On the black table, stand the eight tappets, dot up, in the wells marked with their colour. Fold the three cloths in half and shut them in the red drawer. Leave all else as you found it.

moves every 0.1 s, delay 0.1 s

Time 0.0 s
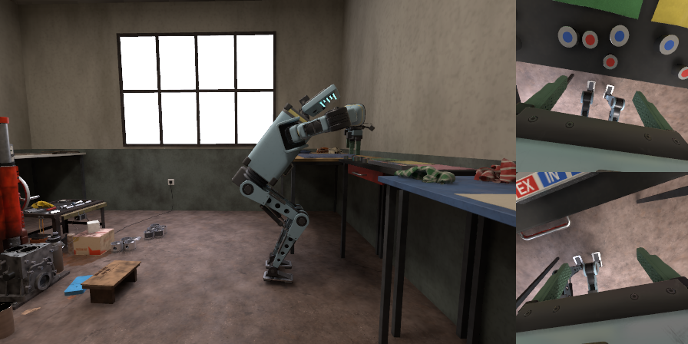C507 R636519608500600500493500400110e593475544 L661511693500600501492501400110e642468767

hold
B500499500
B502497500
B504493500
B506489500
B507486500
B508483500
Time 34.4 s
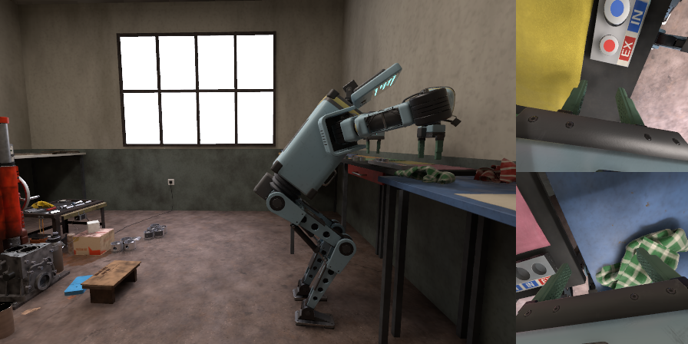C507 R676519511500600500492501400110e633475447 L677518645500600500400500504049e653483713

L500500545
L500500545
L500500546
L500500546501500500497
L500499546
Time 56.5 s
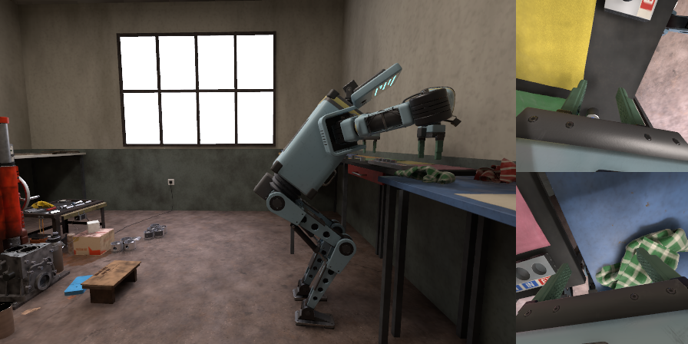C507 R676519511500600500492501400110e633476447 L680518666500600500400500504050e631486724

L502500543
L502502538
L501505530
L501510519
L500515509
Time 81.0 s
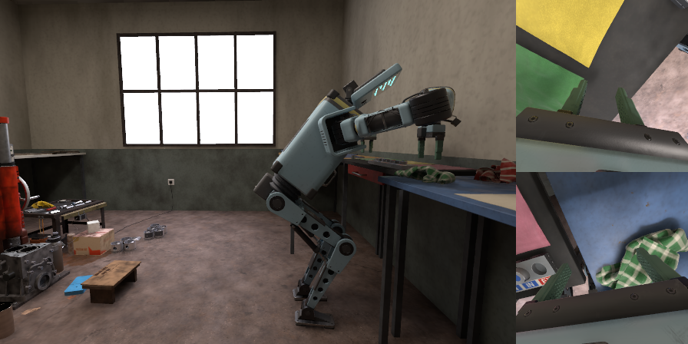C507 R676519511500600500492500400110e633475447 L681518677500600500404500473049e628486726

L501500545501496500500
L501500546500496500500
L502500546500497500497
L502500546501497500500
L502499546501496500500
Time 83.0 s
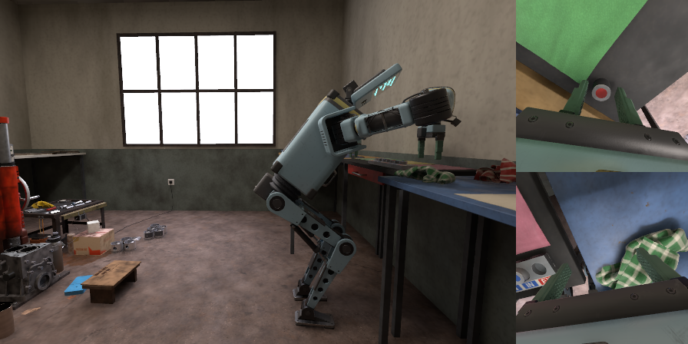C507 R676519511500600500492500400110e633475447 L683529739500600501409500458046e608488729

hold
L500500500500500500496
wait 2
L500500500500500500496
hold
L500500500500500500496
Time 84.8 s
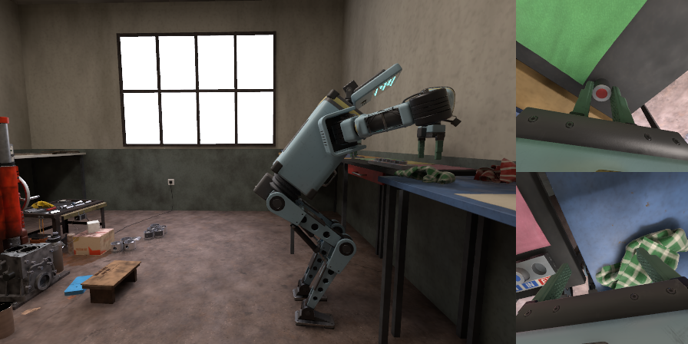C507 R676519511500600500492500400110e633475447 L683528739500600501409500458029e608488729

L500473497
R500500499 L500473485500501500500
R500499498 L499478471500502500500
R500498498 L498487459500503500500
R501498498 L498495453499503500500
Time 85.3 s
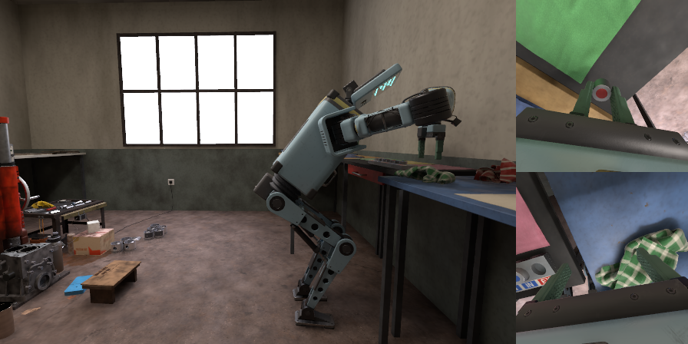C507 R676518510500600500492500400110e632475447 L683516731501600501408501460029e610487729

R501499498 L498500451499503500500
R500499498 L499501451499503501500
R500498498 L499501453499503501500
R501498497 L499501454499504500500
L498501453500504500500
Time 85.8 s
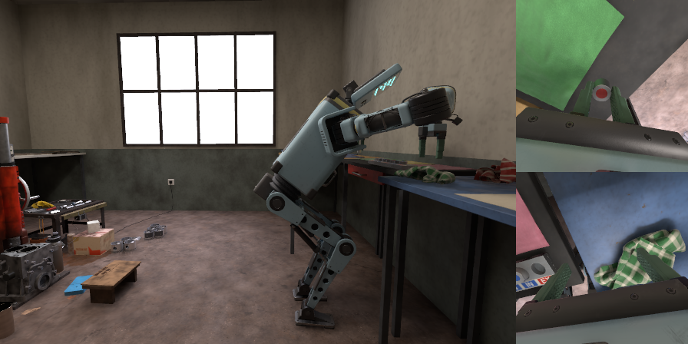C507 R676518509500600500492500400110e632475447 L682515705500600501406500465029e613487728

R500499498 L498501451500503500500
R500498497 L498500451499503500500
R500498497 L498500451499503501500e528498494
R500498498 L498501451499504501500
R501499498 L499501451500504500500
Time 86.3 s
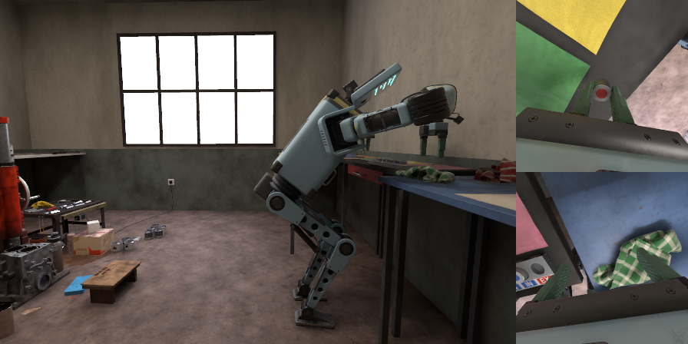C507 R676516508500600500492500400110e631475446 L681516679500600501404500471029e624487726

R501499498 L499501451500503500500
R500499498 L499500451499503500500
R500499498 L498500453499503500500e534488484
R500498498 L498500455499504500500e533484480
R500498497 L498499454500504500500e536488477
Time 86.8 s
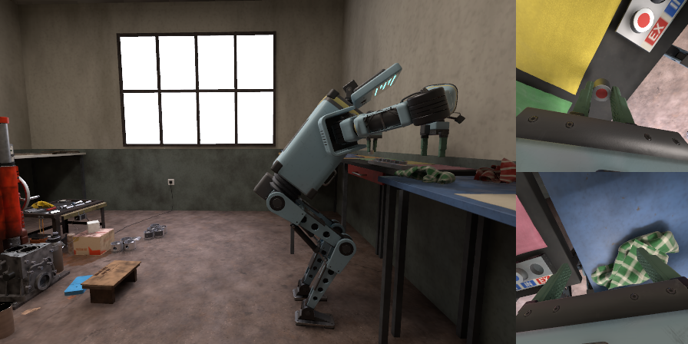C507 R676516507500600500492500400110e630475446 L680516653500600501403501477029e644485719

R501498497 L498500452500503500500e540494471
R501499498 L498500451500503500500e540495467
R501499498 L498500451499503501500e537495465
R500498498 L499500452499503500500e534494462
R500498498 L499501452500504500500e532493459
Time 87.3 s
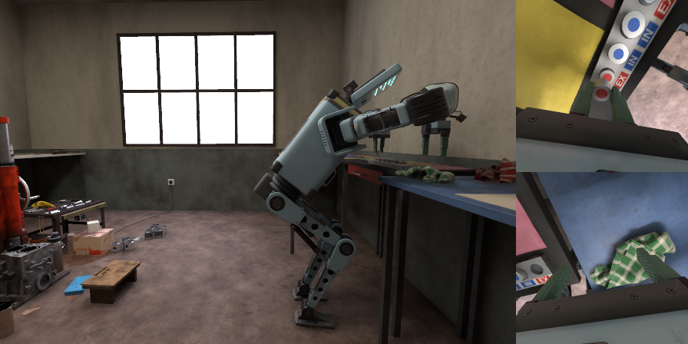C507 R677515506500600500492500400110e630475446 L679516627500600501401500484029e665481702

R500499498 L498501451500504500500
R500499497 L498500451499504500500
R500498497 L498499453499503500500
R500498498 L498500455500503500500
R501499498 L498501454500503500500
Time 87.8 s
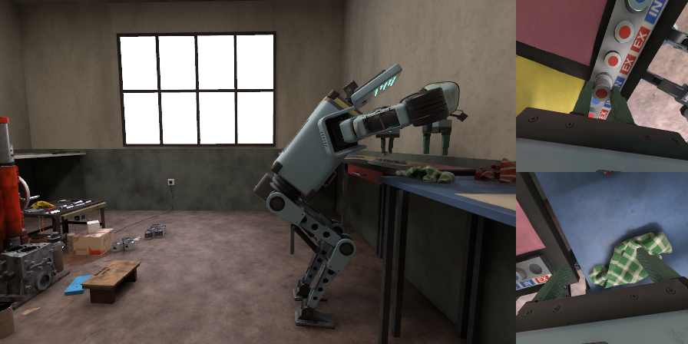C507 R677514504500600500492500400110e629476445 L679516601500600501400500490029e681478678

R501499498 L498501452499503500500e512495454
R500499498 L498500452499504500500e508492455
R500498498 L498499452500504500500
R500498498 L498500451500503500500
R500499497 L498502452499503500500
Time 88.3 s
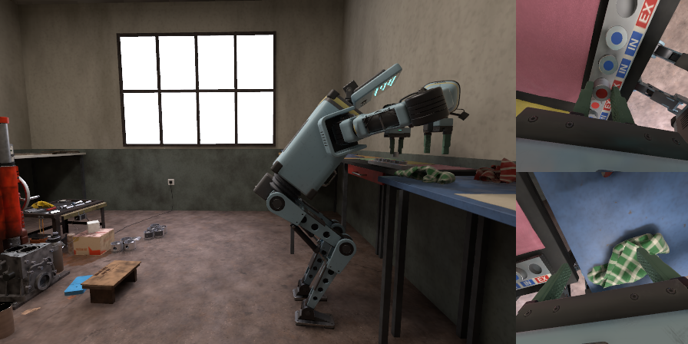C507 R677513503500600500492500400110e629475445 L678517575500600501400500497029e687475652

R501498497 L499500453499503500500
L499500456499503499500
R500499499 L498500462500503499500
R500499499 L498500469500503500500
R500499499 L499500479e494495480
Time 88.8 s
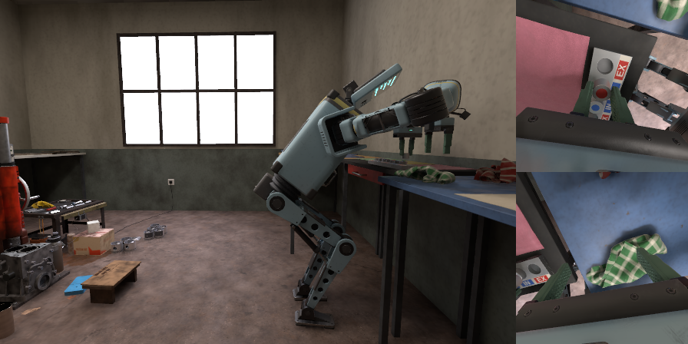C507 R677513502500600500492500400110e628475445 L677517551500600501400500502029e685475628

L500500488e496495490
R500500500 L500500495e499500497
hold
L501499500
hold
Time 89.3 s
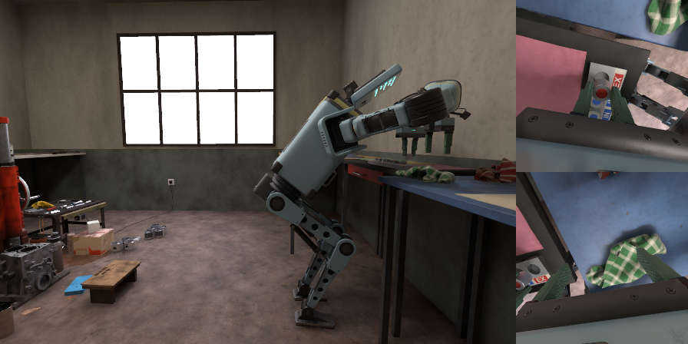C507 R677513502500600500492500400110e628476445 L677517546500600500400500503029e683474622

hold
hold
L500503500
L500507499
L500510499
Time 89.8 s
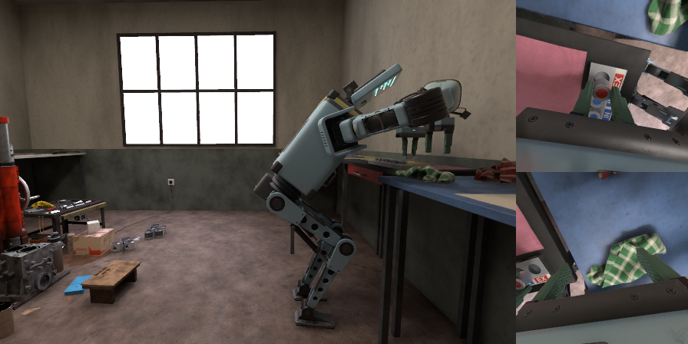C507 R677513502500600500492500400110e628476445 L677518546500600501400500503029e683474622

L500512499
L500511499
L500509500
L500507500
L500506500
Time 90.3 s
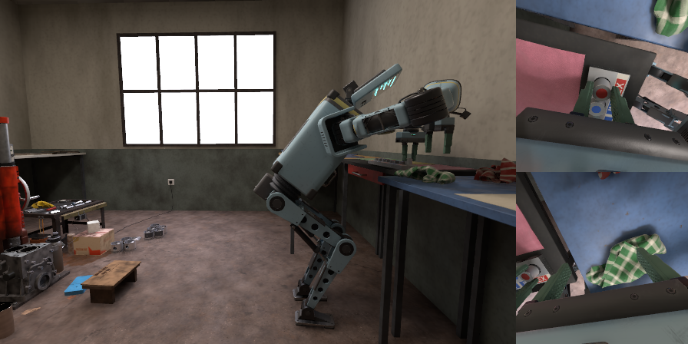C507 R677513502500600500492500400110e628476445 L677523546500600501400500503029e684477622

L500506500
L500506500
L500505500
L500504500
hold
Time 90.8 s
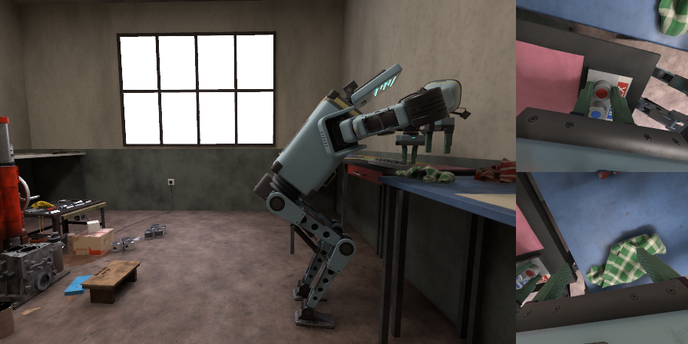C507 R677513502500600500492500400110e628476445 L677527546500600501400500503029e684479622

hold
hold
L500500500500500500515
hold
hold
hold
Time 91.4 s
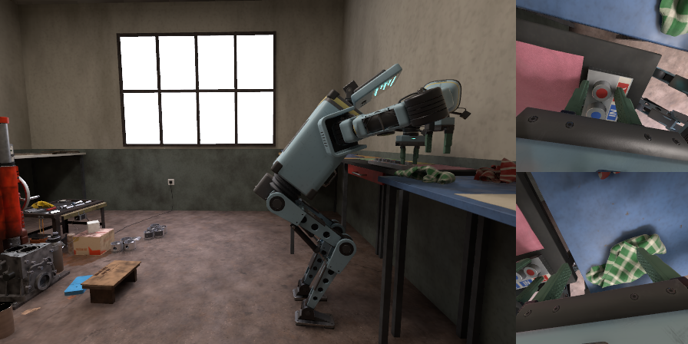C507 R677513502500600500492500400110e628476445 L677527546500600500400500503044e684479622

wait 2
L500497500
L500493500
L500486500
L500481500
L500479500e497485499
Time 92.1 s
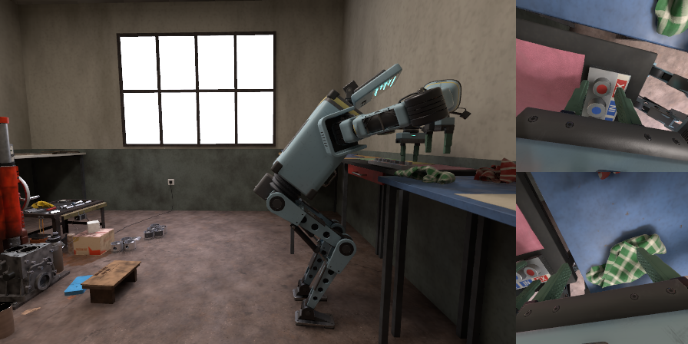C507 R677513502500600500492500400110e628476445 L677523546500600500400500503044e684478622

L500480500
L500484500
L500491500
hold
hold
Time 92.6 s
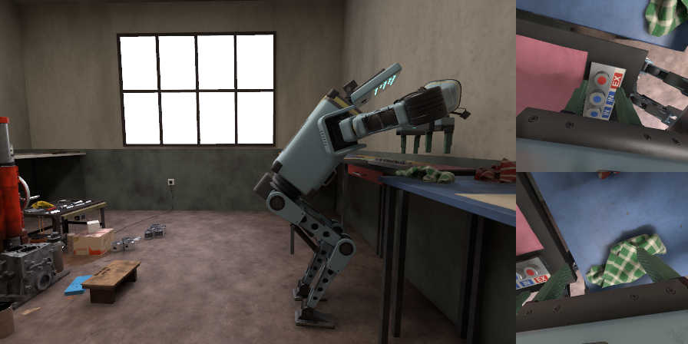C507 R677513502500600500492500400110e628475445 L677515546500600500400500503044e683472622

hold
B498500500
B492499501
B484497501
B475496502
B467494503
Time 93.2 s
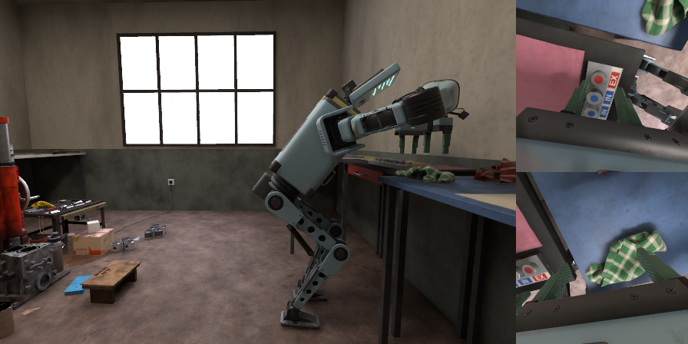C507 R675513502500600500493500400110e625475445 L674515546500600500400500503044e680472621

B459493503
B453492503
L498499500 B447491504
B442489505
B438488505
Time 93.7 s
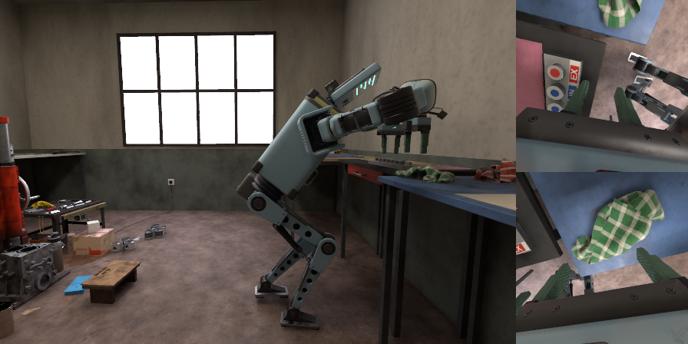C507 R652513501500600500494500400110e603475443 L651515545500600500400500502044e656472621

B434488505
B432488505
B431488506
B431488506
B433488505
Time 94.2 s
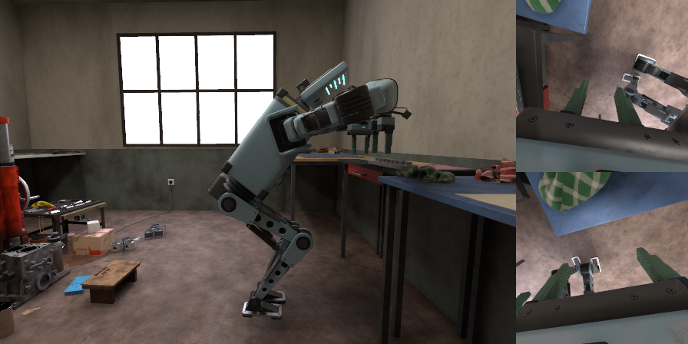C507 R617512499500600500496500400110e570475440 L615514543500600500400500500044e619472619

B435488505
B438489505
B442490505
B447491504
B452491504
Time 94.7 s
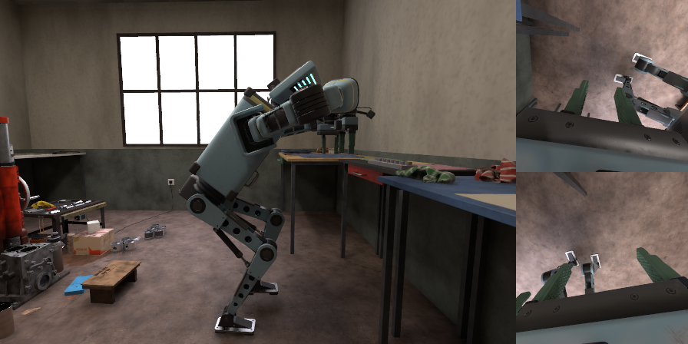C507 R584512496500600500498500400110e537475436 L581514540500600501400500498044e583472616

B459493503
B467494503
B475496502
B483497501
B492498500
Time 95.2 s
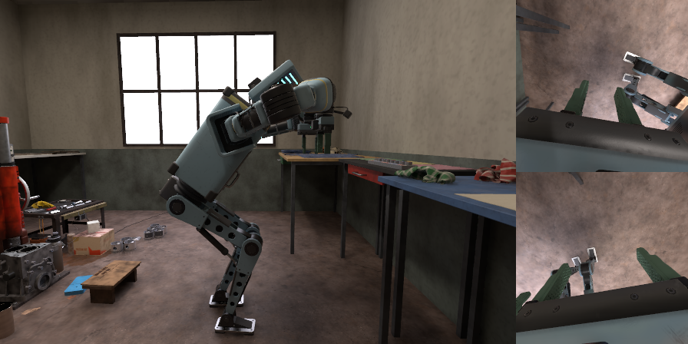C507 R563512494500600500499500400110e518475434 L560514538500600501400500497044e561472614

hold
hold
hold
hold
hold
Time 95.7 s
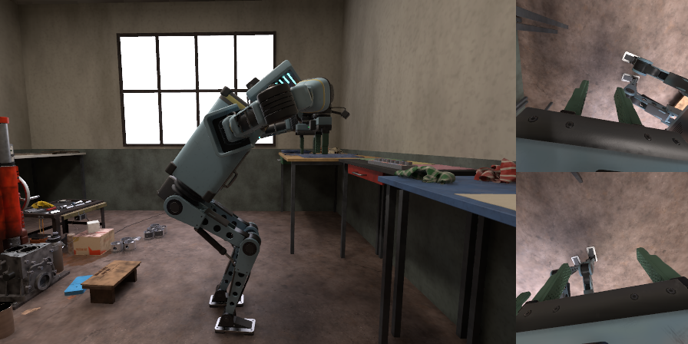C507 R562513494500600500499500400110e516475434 L559515538500600501400500497044e560472614

hold
L501500501
L503501504500500499500
L506502508500500498500
L511504515500500496500
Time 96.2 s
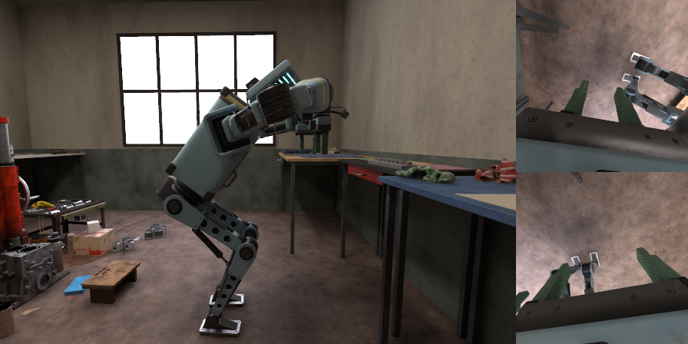C507 R562512494500600500499500400110e516475434 L559515539501600501400501497044e560472614

L517506521500500495500
L521507527500501493500
L525508532500501492500
L528509536500500491500
L529510537500500490500e500499539
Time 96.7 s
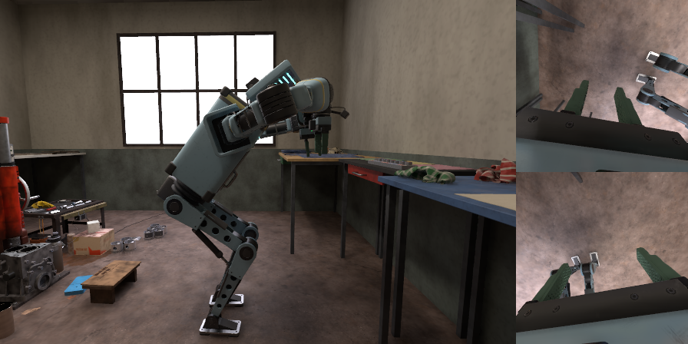C507 R562513494500600500499500400110e516475434 L570518553513599500401513498044e562474627

L529509537500500490500e498499539
L529508537500501490500
L528510537501501491500
L528509536501500491497
L528508536500500491497
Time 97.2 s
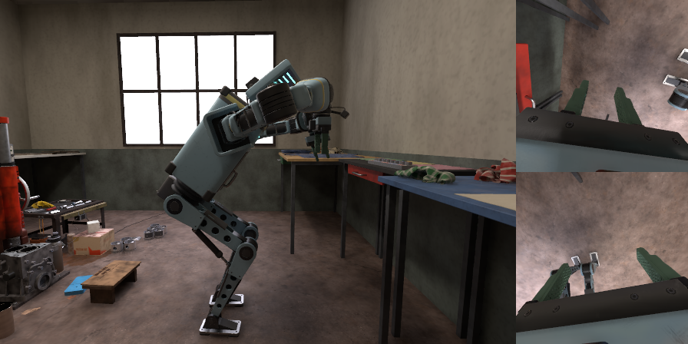C507 R562513494500600500499500400110e516475434 L585523573530595500405530499044e561475648

L528508536500500491500
L528509537500500490500
L529509537500501490500e488505533
L529508538500501490500
L528508537500500490500
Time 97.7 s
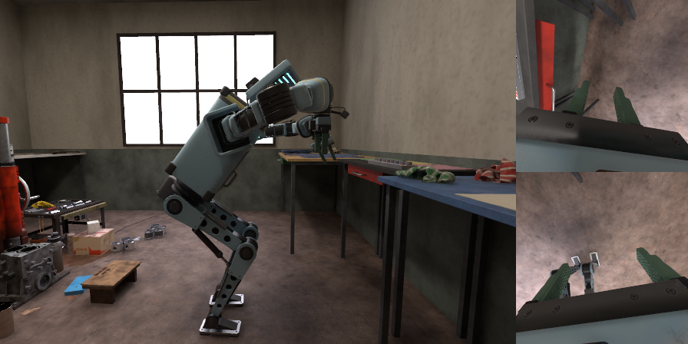C507 R562513494500600500499500400110e516475434 L601528593547588500412547500041e556479666

L528508536500500491500
L528508536500500491500
L527508537500500490500
L527508537500501490500e484508523
L528508537500501490500e484506521
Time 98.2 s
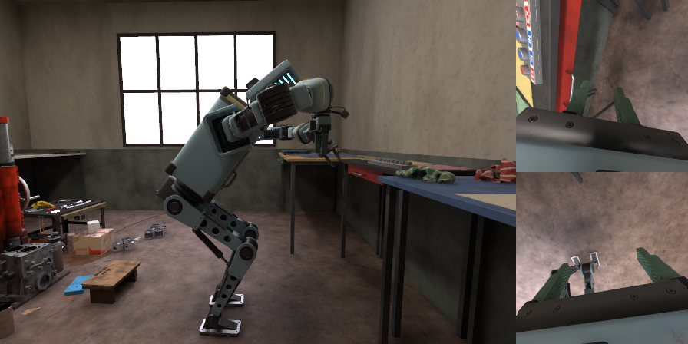C507 R562512494500600500499500400110e516475434 L616533613562579499421562500041e548485681

L529507537500500490500
L529509536500500491500
L528509534500500491500
L526509528501500491500
L523509521500500492500
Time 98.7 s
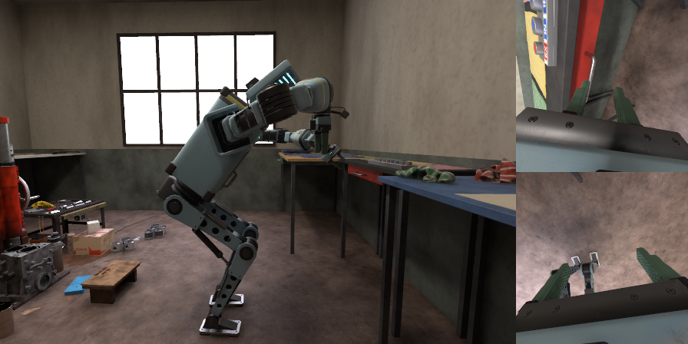C507 R562513494500600500499500400110e516475434 L631537632574567499433574501041e540490690

L522510515500501493500
L522510513500500493500
L522511511500500493500
L520510509500500493500e504508495
L515507506500500495500
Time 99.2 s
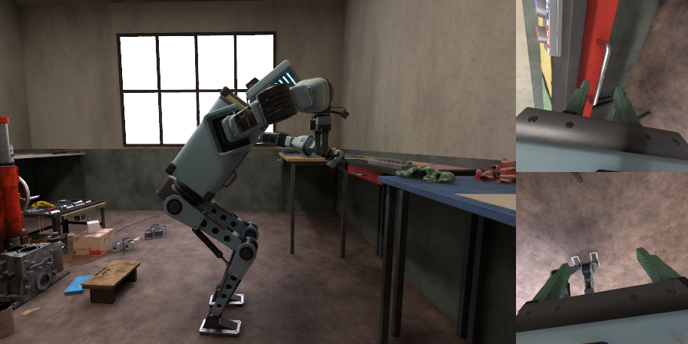C507 R562513494500600500499500400110e516475434 L643543640582557498443582501041e540496690

L509505503500500497500
L504503501
hold
hold
L500500500
L501500500500500500497
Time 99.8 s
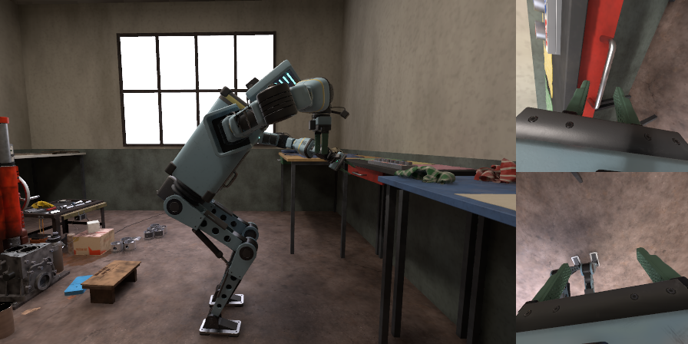C507 R562512494500600500499500400110e516475434 L647545641585553498447585501041e541498688

L503502500
L506504500500500500497
L510507500
L514510500500500500496
L515511500
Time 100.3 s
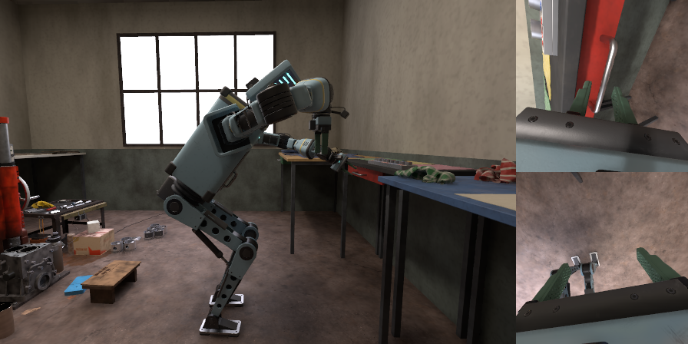C507 R562512494500600500499500400110e516475434 L650547641585553498447585501031e543499687

L515511500
L512508500
L508505500
hold
L501501500
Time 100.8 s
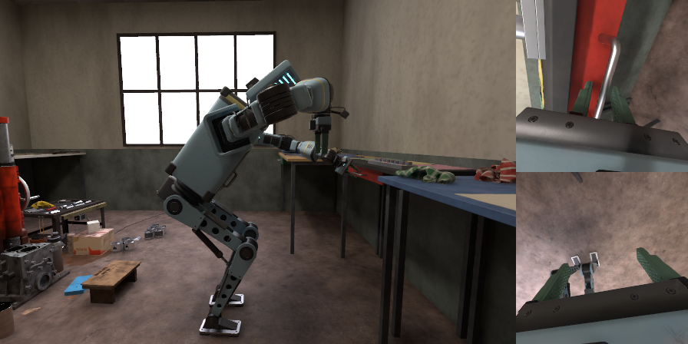C507 R562513494500600500499500400110e516475434 L657551641585553498447585501031e546501681

hold
hold
L500500500500500500469
hold
hold
hold
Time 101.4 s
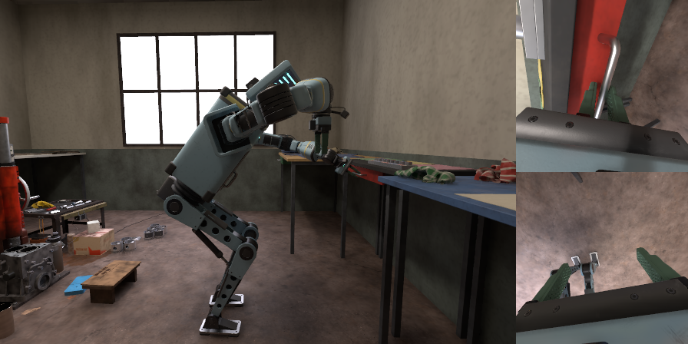C507 R562512494500600500499500400110e516475434 L657551641585553498447585501012e547502681

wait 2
L497500500
L494499500
L490499500
L487499500
L486499500
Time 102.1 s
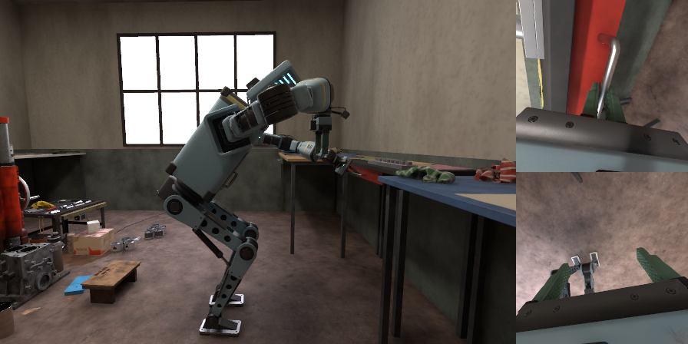C507 R562513494500600500499500400110e516475434 L656551641585553498447585501012e546502682

L485499500
L481499500
L476499500
L472499500e486498516
L471499500e486496516
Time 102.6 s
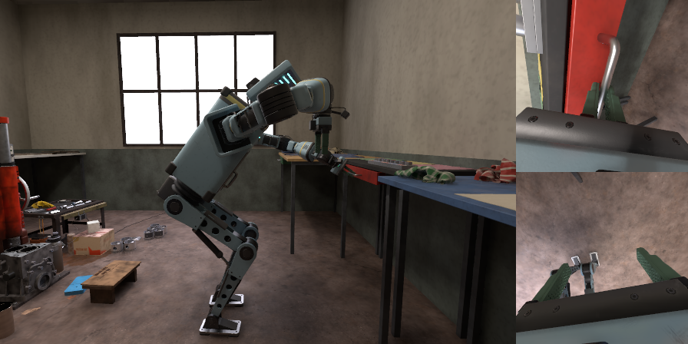C507 R562513494500600500499500400110e516475434 L648551641585553499447585501012e542502687

L471499500
L470499500
L470499500
L470499500
L471499500
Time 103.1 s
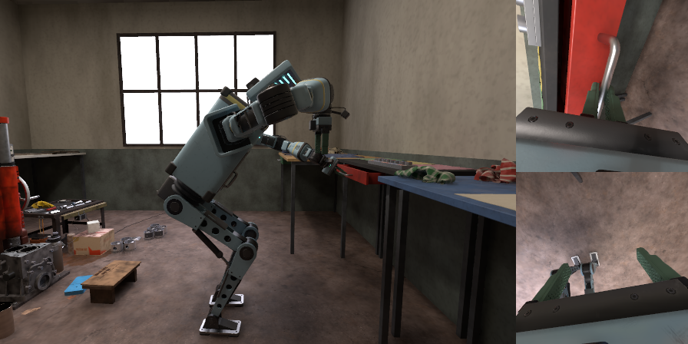C507 R562513494500600500499500400110e516475434 L633551642585553499447585501012e533502695

L471499500
L470499500
L470499500
L470499500
L470499500e485497510
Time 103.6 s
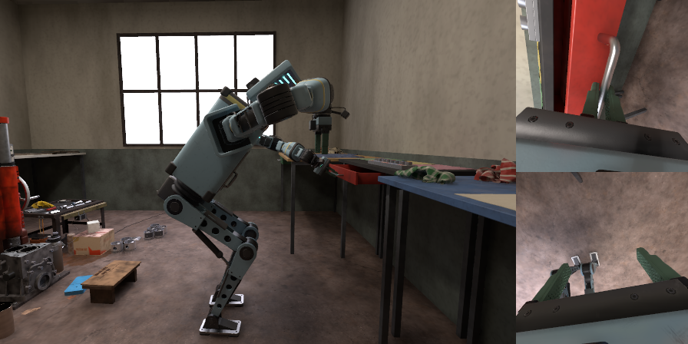C507 R562513494500600500499500400110e516475434 L621551642585553499447585501012e527502700

L470500500e485495510
L472500500
L477500500
L483500500
L489500499
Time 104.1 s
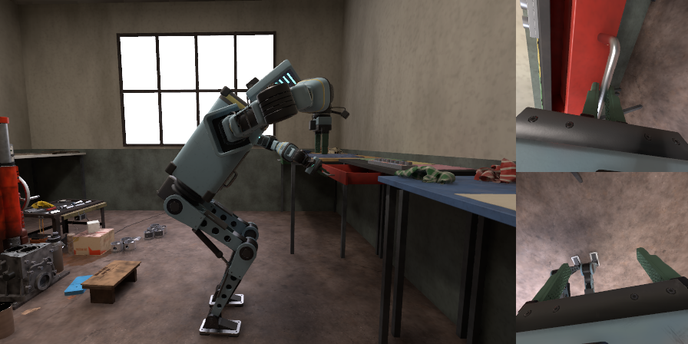C507 R562513494500600500499500400110e516475434 L609551642585553499447585501012e521501704

hold
hold
hold
L492500499
L489500499
L486500499
